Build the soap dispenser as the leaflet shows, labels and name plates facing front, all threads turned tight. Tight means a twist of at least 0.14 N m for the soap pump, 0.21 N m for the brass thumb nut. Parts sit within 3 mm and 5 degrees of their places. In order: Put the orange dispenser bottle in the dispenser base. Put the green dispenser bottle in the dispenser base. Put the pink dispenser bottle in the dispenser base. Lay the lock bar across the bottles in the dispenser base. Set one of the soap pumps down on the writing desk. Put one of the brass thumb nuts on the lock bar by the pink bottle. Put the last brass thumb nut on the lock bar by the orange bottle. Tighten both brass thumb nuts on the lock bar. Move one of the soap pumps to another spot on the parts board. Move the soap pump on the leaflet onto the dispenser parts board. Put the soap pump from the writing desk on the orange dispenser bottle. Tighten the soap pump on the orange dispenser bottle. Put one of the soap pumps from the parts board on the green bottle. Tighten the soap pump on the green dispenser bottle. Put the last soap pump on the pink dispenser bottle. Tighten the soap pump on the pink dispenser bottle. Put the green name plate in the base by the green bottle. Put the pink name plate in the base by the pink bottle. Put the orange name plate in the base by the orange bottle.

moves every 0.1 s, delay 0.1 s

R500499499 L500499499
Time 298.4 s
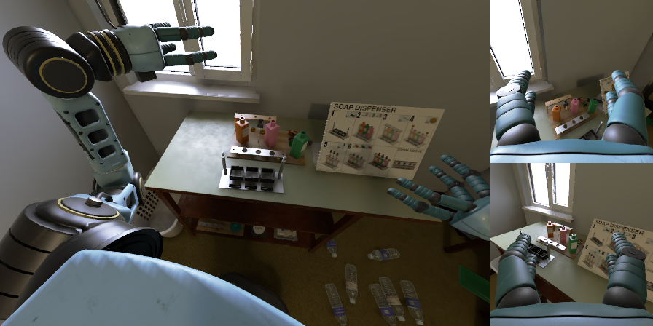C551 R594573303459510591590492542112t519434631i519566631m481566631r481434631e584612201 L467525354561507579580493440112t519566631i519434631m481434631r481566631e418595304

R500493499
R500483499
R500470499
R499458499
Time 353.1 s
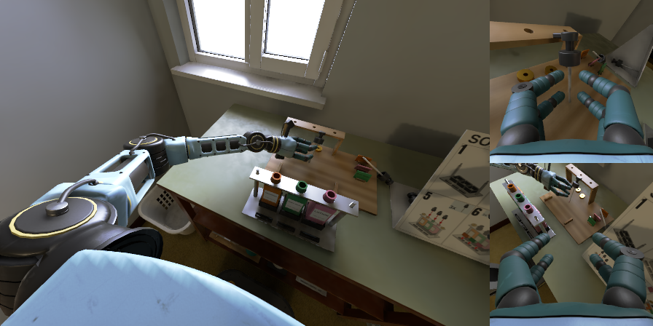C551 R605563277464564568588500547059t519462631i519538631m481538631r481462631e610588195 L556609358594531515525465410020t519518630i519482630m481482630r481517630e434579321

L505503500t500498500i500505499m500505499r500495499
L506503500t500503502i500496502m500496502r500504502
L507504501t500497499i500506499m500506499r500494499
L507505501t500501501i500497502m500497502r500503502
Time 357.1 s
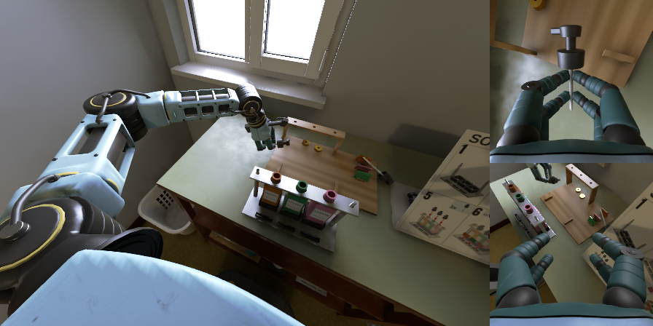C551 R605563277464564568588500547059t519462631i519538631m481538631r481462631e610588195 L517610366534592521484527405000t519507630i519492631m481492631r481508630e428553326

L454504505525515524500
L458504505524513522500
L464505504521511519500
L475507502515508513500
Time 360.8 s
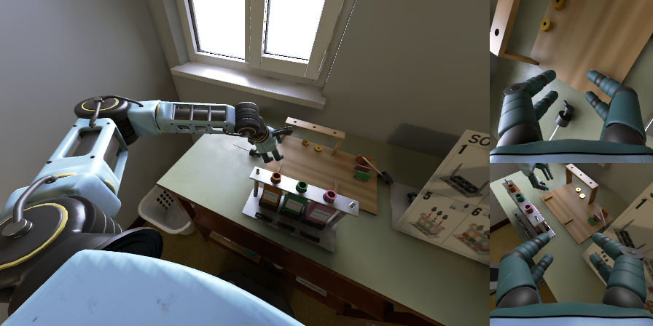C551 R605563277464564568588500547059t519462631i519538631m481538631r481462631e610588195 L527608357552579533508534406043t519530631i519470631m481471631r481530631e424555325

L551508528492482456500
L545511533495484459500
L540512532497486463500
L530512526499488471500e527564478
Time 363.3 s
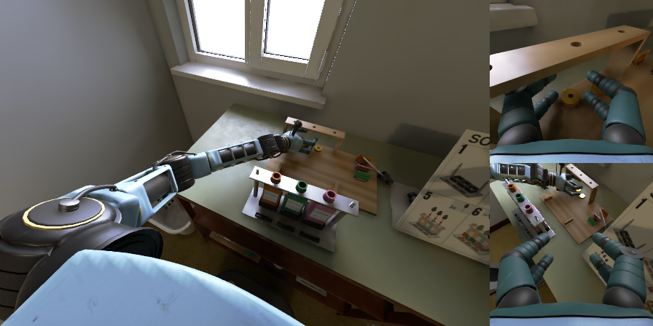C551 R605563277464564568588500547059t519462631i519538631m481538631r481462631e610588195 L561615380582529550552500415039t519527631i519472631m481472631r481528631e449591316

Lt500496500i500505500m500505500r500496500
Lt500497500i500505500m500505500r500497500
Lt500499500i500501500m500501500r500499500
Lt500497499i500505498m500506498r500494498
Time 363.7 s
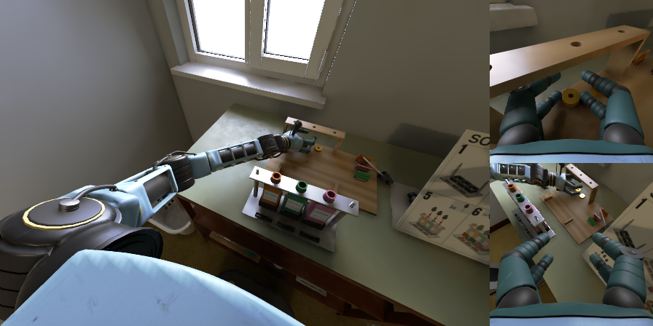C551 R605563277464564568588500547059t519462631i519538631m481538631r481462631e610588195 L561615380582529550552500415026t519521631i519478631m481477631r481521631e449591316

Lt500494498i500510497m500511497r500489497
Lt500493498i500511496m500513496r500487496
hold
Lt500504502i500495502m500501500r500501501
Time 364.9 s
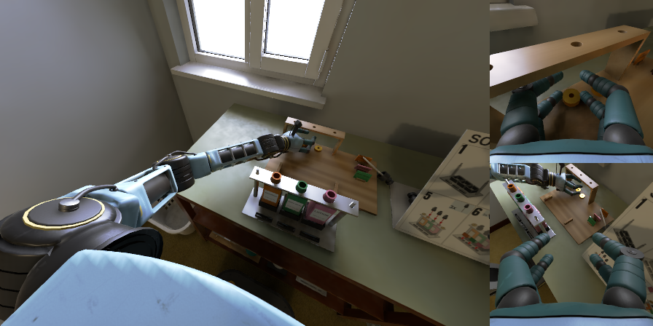C551 R605563277464564568588500547059t519462631i519538631m481538631r481462631e610588195 L561615380582529550552500415023t519519631i519481631m481479632r481522632e449591316

L473488483e471511491
L470482479500501499500m500504499r500496499e465506492
L474470474500504499500e464496498
L480460470500506499500e467486504
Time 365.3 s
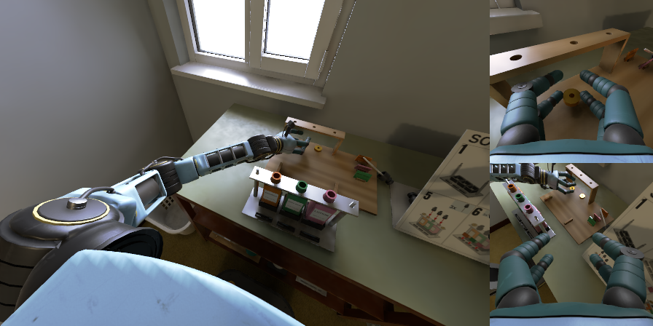C551 R605563277463564568588500547059t519462631i519538631m481538631r481462631e610588195 L552611374582529550552500414023t519520631i519481631m481479632r481521632e440594313

L485453467500508500500r500496499e470480507
L487449466500509500500m500505499r500495499e473476509
L487448465500509500500m500505498r500495498e476474509
L487447464500509500500
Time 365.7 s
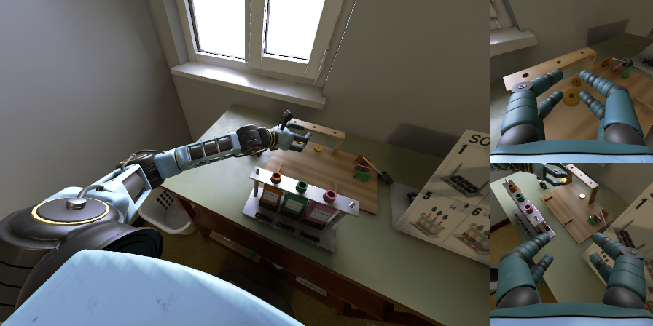C551 R605563277463564568588500547059t519462631i519538631m481538631r481462631e610588195 L547595362586529542544500410023t519520631i519481631m481479632r481521632e429588315

L487450461500509500500r500495498
L488455457500511499500
L491468450500513499500
L494481443500515500500r500495499
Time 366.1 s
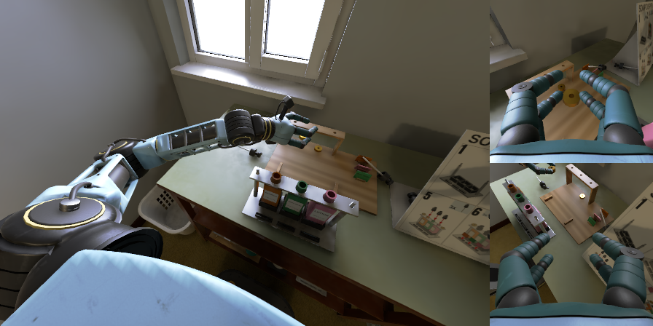C551 R605563277463564568588500547059t519462631i519538631m481538631r481462631e610588195 L543578348590529532534500406023t519520631i519481631m481479631r481521631e421580317

L500491439500516500500r500494499
L506496438500517500500
L514499439500517500500m500506498
L521499440500516500500
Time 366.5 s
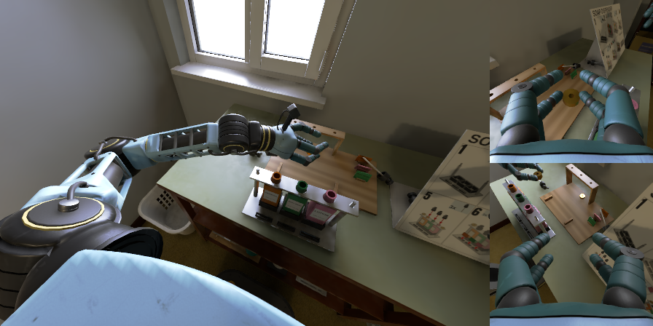C551 R605563277464564568588500547059t519462631i519538631m481538631r481462631e610588195 L544575327594529515516501401023t519520631i519481631m481479631r481520631e418577316

L527499442500516500500
L530499445500515499500r500494498e538509509
L530499449500514500500m500507498
L528500454500513500500
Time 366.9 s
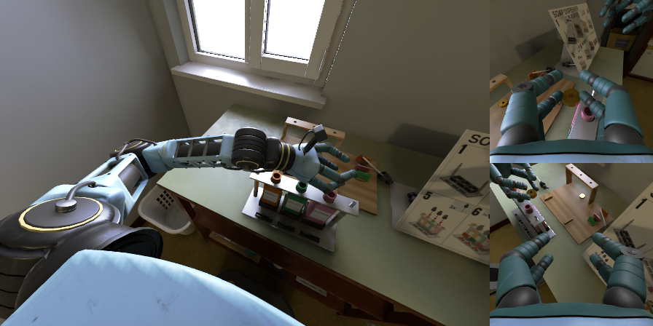C551 R605563277464564568588500547059t519462631i519538631m481538631r481462631e610588195 L554575306596529497497501400023t519520631i519481631m481479631r481520631e428581319

L521505466500510500500
L512511479
L505510490
L500505495500501499500r500493498
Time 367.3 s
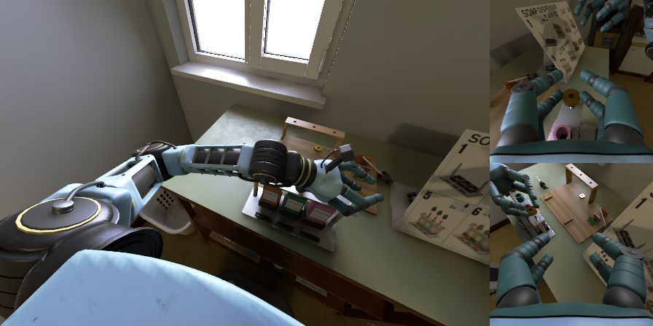C551 R605563277464564568588500547059t519462631i519538631m481538631r481462631e610588195 L561577295595529488487501401023t519520631i519481631m481479631r481520631e438584320

L499501498m500508498
hold
hold
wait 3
Lm500508498
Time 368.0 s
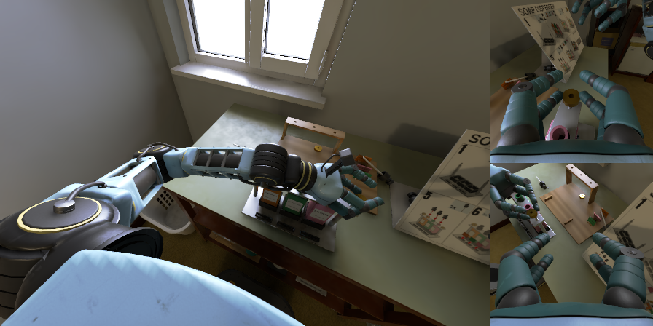C551 R605563277464564568588500547059t519462631i519538631m481538631r481462631e610588195 L562578295595529487486501401023t519520631i519481631m481480631r481520631e439585320

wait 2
L499500501m500509498
L499502502500500501500
L499504503
L499505501r500492498
L499506500
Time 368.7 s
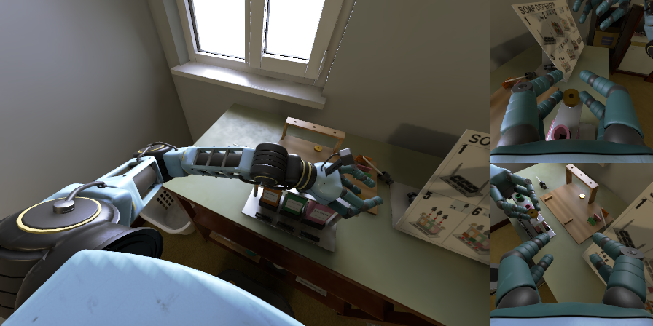C551 R605563277464564568588500547059t519462631i519538631m481538631r481462631e610588195 L562579295595530487486500401023t519520631i519481631m481480631r481520631e439585320

L498506499
L498505500
L498505500
L499504500m500509497
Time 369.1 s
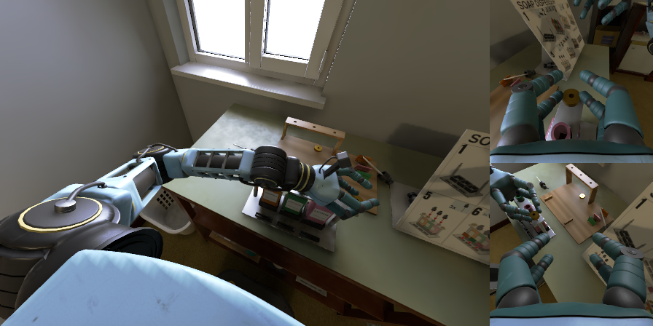C551 R605563277464564568588500547059t519462631i519538631m481538631r481462631e610588195 L562581295595530487486500401023t519520631i519481631m481480631r481520631e438585319

L499503499
hold
Lr500491498
hold
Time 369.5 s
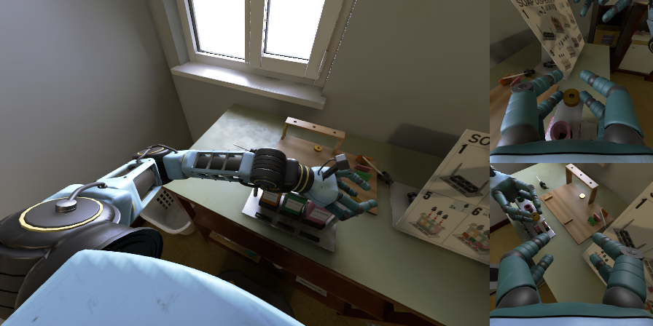C551 R605563277464564568588500547059t519462631i519538631m481538631r481462631e610588195 L562582295595530487486500401023t519520631i519481631m481480631r481520631e438586319

hold
Lt500508500i500492500m500501498r500499498
Lm500499498r500500498
Lm500499498r500502498
Lm500498499r500502499
Lm500497500r500503500
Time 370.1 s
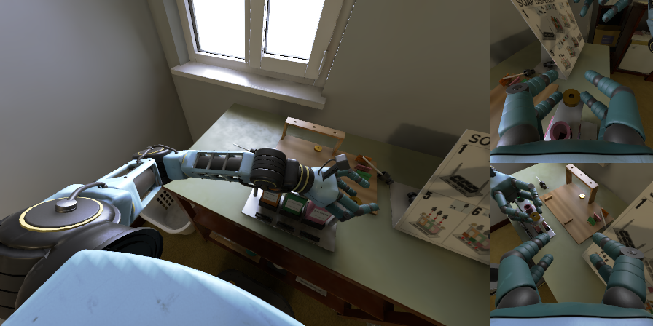C551 R605563277464564568588500547059t519462631i519538631m481538631r481462631e610588195 L562582295595530487486500401038t519527631i519473631m481478630r481523630e438586319

Lm500495501r500504501
Lr500504501
hold
Lm500498501
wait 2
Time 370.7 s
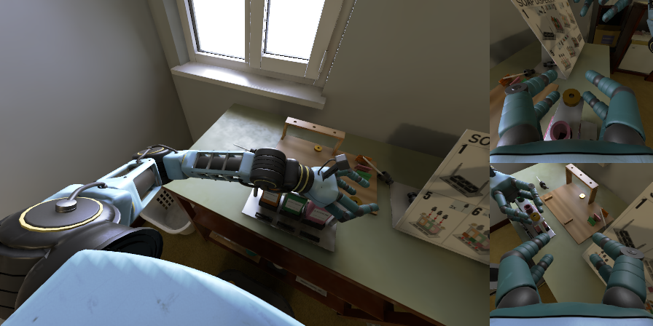C551 R605563277464564568588500547059t519462631i519538631m481538631r481462631e610588195 L562582295595530487486500401039t519527631i519473631m481473631r481527631e438586319

L490491501t500502500i500498500m500497500r500503500
L483484503500499501500
L482479506496493506500t500502500i500498500
L488479508492486511500
L499485513487477515500
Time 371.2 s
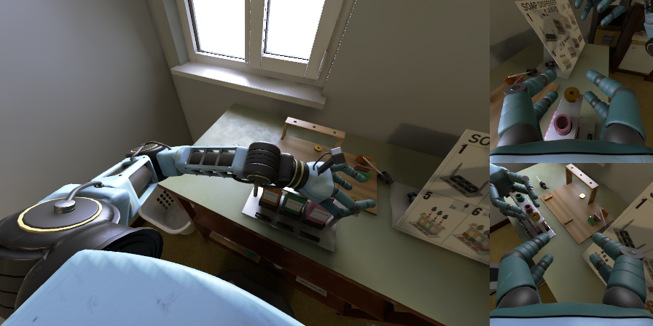C551 R605563277464564568588500547059t519462631i519538631m481538631r481462631e610588195 L558578296594532489489499401042t519529631i519471631m481470631r481529631e435583320

L506492520485472515500
L500500535490476499500
L488503549499483484500
L475502557508489486500
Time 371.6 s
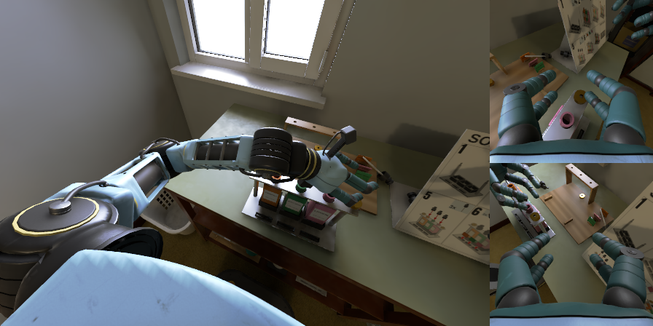C551 R605563277464564568588500547059t519462631i519538631m481538631r481462631e610588195 L558575304589544509518483403043t519530631i519471631m481470631r481530631e443583321

L470498558512493498500
L477502559512494507500
L487511559510495509500
L500524555506497505500e495491503
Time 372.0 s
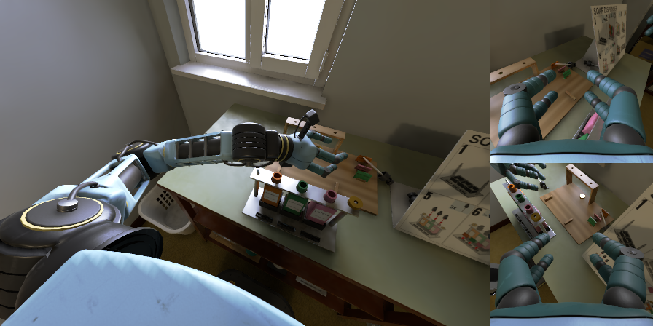C551 R605563277464564568588500547059t519462631i519538631m481538631r481462631e610588195 L550575325591535523527493404043t519530631i519471631m481470631r481530631e428581319

L510535550504499500500e504501500
L517542546502500497500
L519545543502500496500
L520547542502500496500
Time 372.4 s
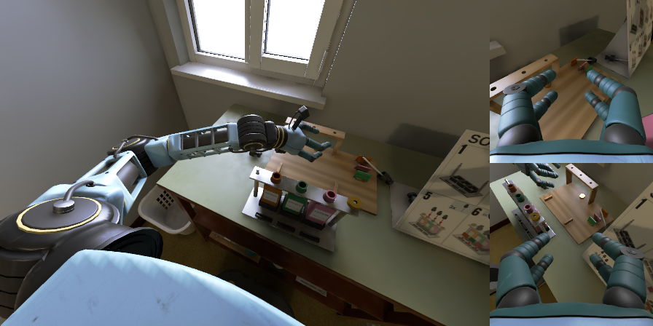C551 R605563277464564568588500547059t519462631i519538631m481538631r481462631e610588195 L552586344589536527529499404043t519530631i519471631m481470631r481530631e428580319

L520547541502500496500
L520544539501501497500
L519540535501501497500
L515532529501500497500e532473516
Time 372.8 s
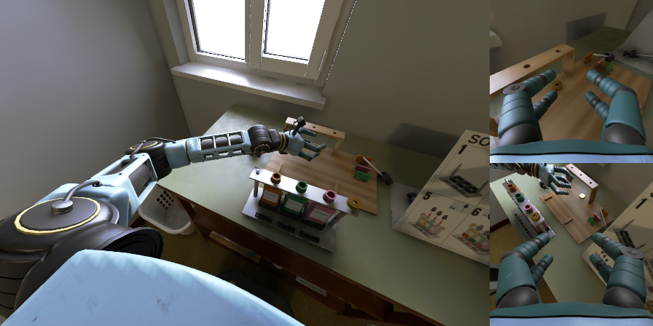C551 R605563277464564568588500547059t519462631i519538631m481538631r481462631e610588195 L559603359591532526528499404043t519530631i519471631m481470631r481530631e436582321

L510523523e531460517
L503512516502498499500e520467512
Le511481506
Le504494502
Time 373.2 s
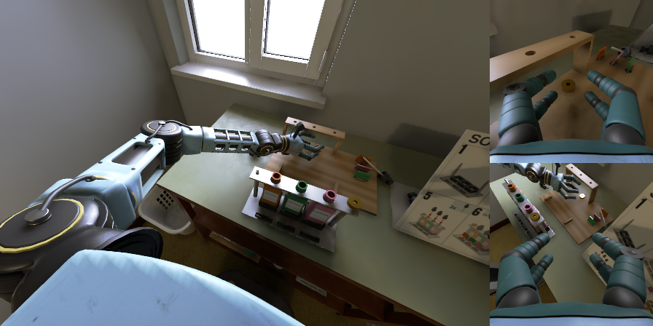C551 R605563277464564568588500547059t519462631i519538631m481538631r481462631e610588195 L563612368592528526528500404043t519530631i519471631m481470631r481530631e446570326

L499499499500500501500e501498500
Le502500500
hold
hold
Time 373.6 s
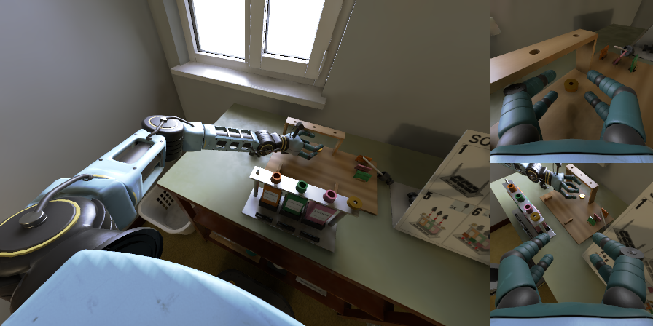C551 R605563277464564568588500547059t519462631i519538631m481538631r481462631e610588195 L563613369592529527528500404043t519530631i519471631m481470631r481530631e447568327

hold
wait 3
L499499497
hold
hold
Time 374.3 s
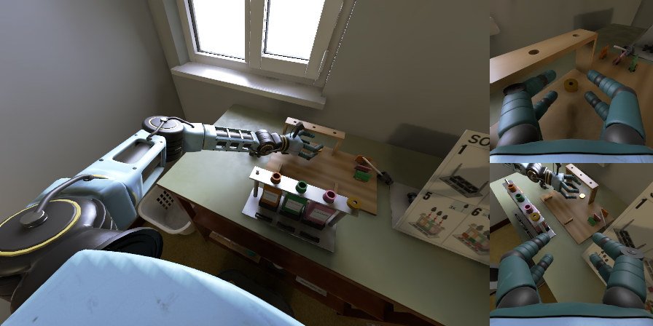C551 R605563277464564568588500547059t519462631i519538631m481538631r481462631e610588195 L563613369592529527528500404043t519530631i519471631m481470631r481530631e447569327

L499499499
hold
hold
L507501501
L513504503
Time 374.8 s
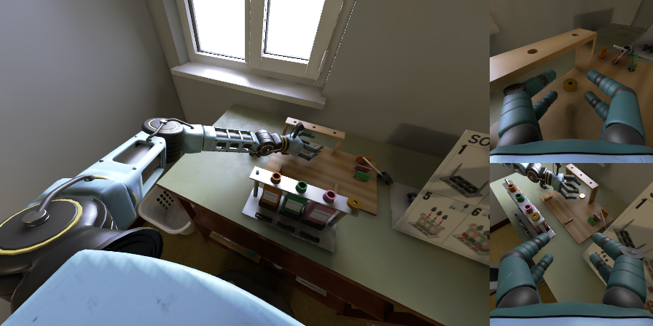C551 R605563277464564568588500547059t519462631i519538631m481538631r481462631e610588195 L563613369592529527528500404043t519530631i519471631m481470631r481530631e446570326

L518505505
L517505506
L514504505
L511503503
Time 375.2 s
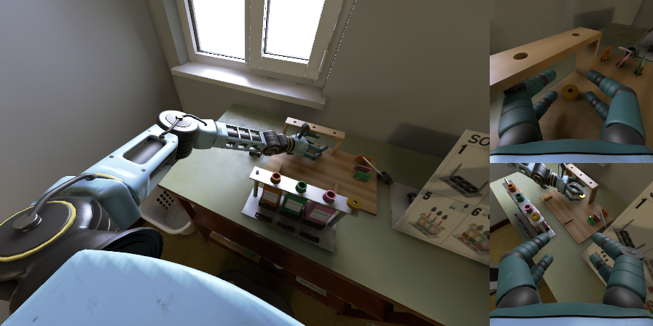C551 R605563277464564568588500547059t519462631i519538631m481538631r481462631e610588195 L570615371592529527528500404043t519530631i519471631m481470631r481530631e455566327

hold
L502500500
hold
hold
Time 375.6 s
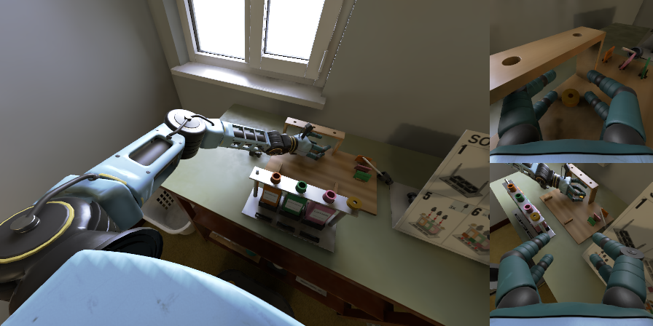C551 R605563277464564568588500547059t519462631i519538631m481538631r481462631e610588195 L572616371592529527528500404043t519530631i519471631m481470631r481530631e460565326

hold
Lt500495500i500510500m500510500r500490500
hold
Lt500495500i500505500m500505500r500496500
Lt500495500i500503500m500504500r500496500
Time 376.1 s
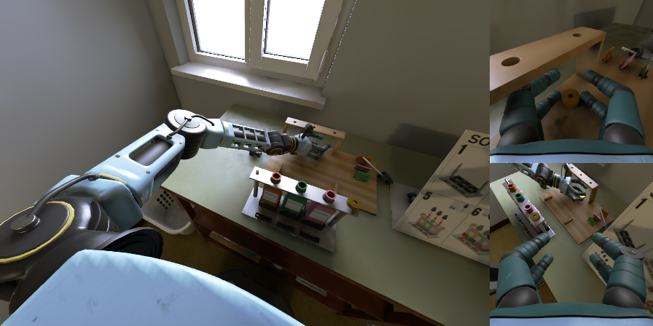C551 R605563277464564568588500547059t519462631i519538631m481538631r481462631e610588195 L572616371592529527528500404031t519526631i519478631m481477631r481522631e460565326

Lt500495500i500502500
Lt500497499i500505499m500506499r500495499
Lt500495498i500510497m500510497r500491497
Lt500494497i500512496m500513495r500488496
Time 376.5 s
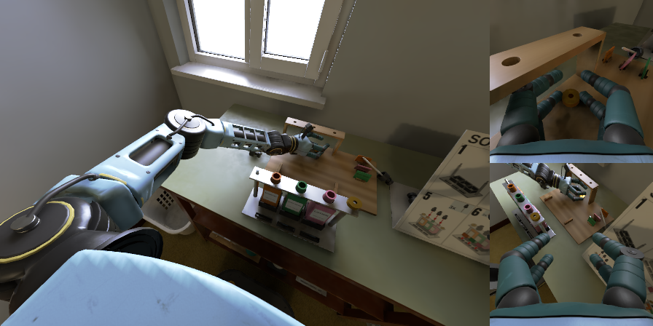C551 R605563277464564568588500547059t519462631i519538631m481538631r481462631e610588195 L572616371592529527528500404023t519521631i519481630m481479631r481520631e460565326

Lt500495498i500509497m500512496
Li500504499
Lt500504503i500490504m500500501r500500501
hold
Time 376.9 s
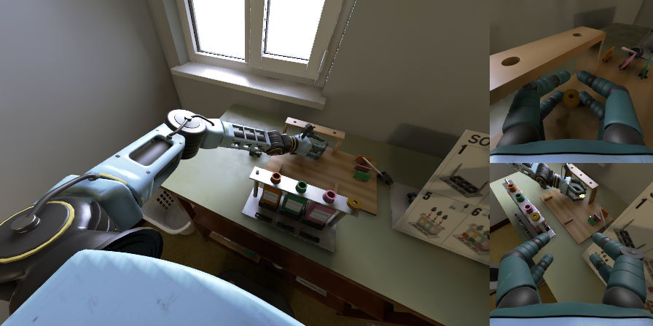C551 R605563277464564568588500547059t519462631i519538631m481538631r481462631e610588195 L572616371592529527528500404008t519515628i519491628m481480631r481520630e460565326

Li500491503
Lm500501500
L494498498
L484495495r500498500
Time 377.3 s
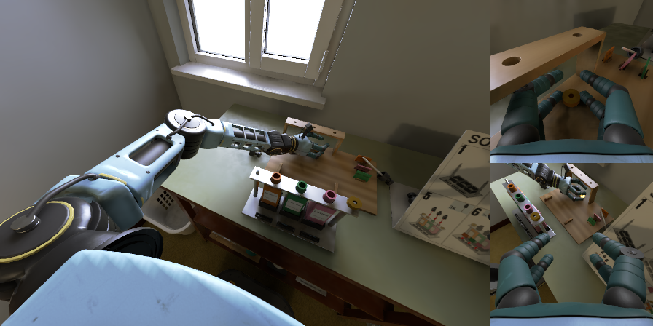C551 R605563277464564568588500547059t519462631i519538631m481538631r481462631e610588195 L572616371592529527528500404023t519520631i519481631m481479632r481521632e460565327

L474490491
L467483487500501499500m500502499
L467473481500503499500e449513497
L474460473500506499500r500497499e456504497
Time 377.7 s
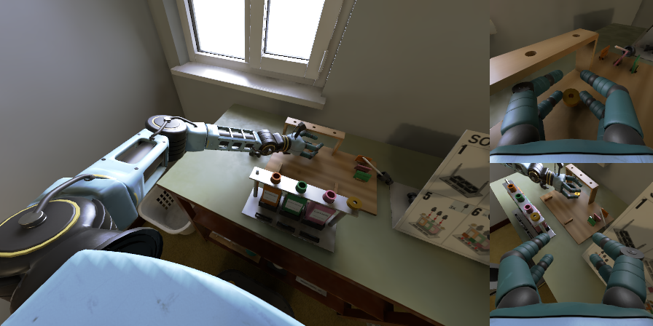C551 R605563277463564568588500547059t519462631i519538631m481538631r481462631e610588195 L563612369592529527528500404023t519520631i519480631m481479631r481521632e449568327

L482450467500508499500m500503499e464490499
L487444462500509499500e471478501
L488443461500510500500r500497499e474473501
L487443461500510500500e476472500
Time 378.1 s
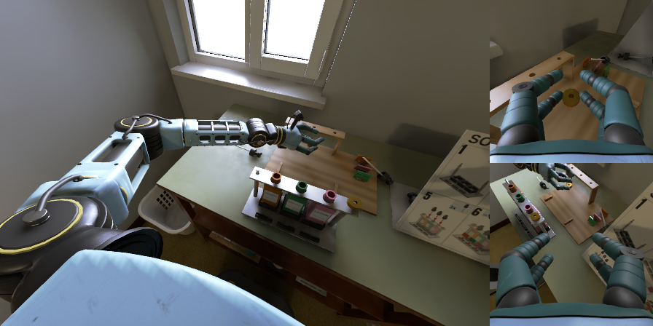C551 R605563277463564568588500547059t519462631i519538631m481538631r481462631e610588195 L557595358594529519520500402023t519520631i519480631m481479631r481521632e434567326

L485448459500511500500
L480456455500512500500m500503499
L472469452500515500500r500497498
L463482451500517499500
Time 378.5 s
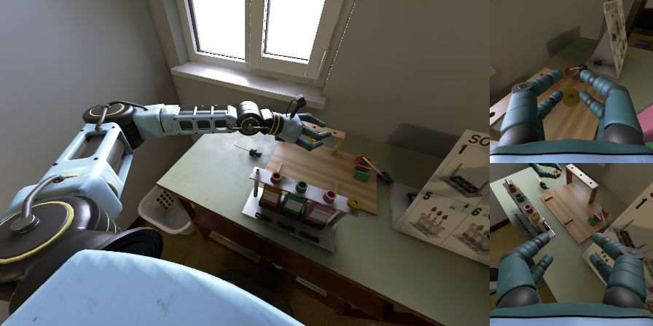C551 R605563277463564568588500547059t519462631i519538631m481538631r481462631e610588195 L551578344595530507507500400023t519520631i519480631m481479631r481520631e425559325

L455493454500518499500
L448498460500519499500m500504500r500496499
L443499467499519500500
L440499474499518500500
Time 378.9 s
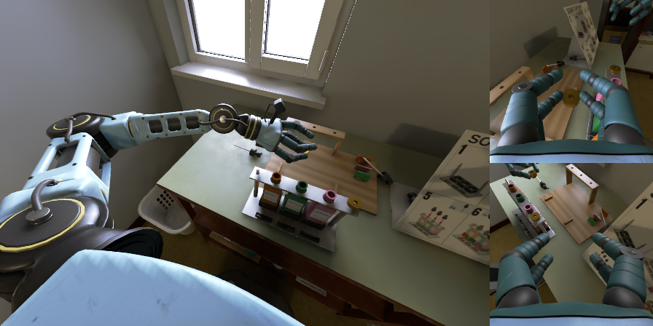C551 R605563277463564568588500547059t519462631i519538631m481538631r481462631e610588195 L535575328595529487486501401023t519520631i519480631m481479631r481520630e411561317

L439499479500517499500m500504499
L442499483500517499500
L451502487500514499500r500496500
L466508491499510500500m500504498
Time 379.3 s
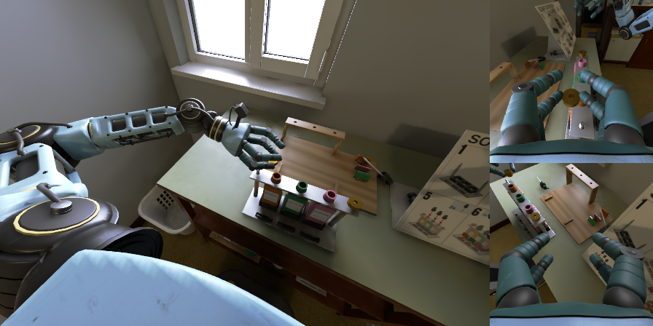C551 R605563277463564568588500547059t519462631i519538631m481538631r481462631e610588195 L514575320591529469468501405023t519520631i519480631m481480632r481520631e396559305

L481511495499506500500
L491508498m500504498
Lr500495499
hold
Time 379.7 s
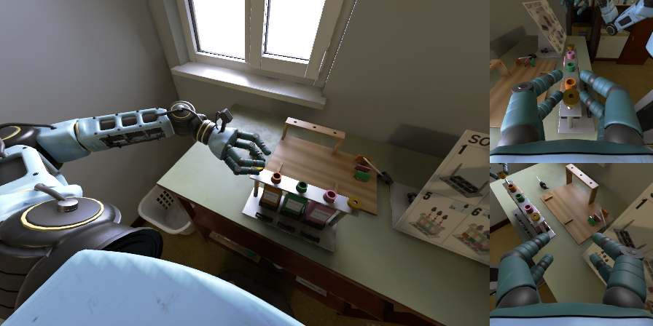C551 R605563277464564568588500547059t519462631i519538631m481538631r481462631e610588195 L507578318588529463461500408023t519520631i519480631m481480631r481521632e392556301

L500500499m500505499
L500500499
Lr500495498
hold
L499500500
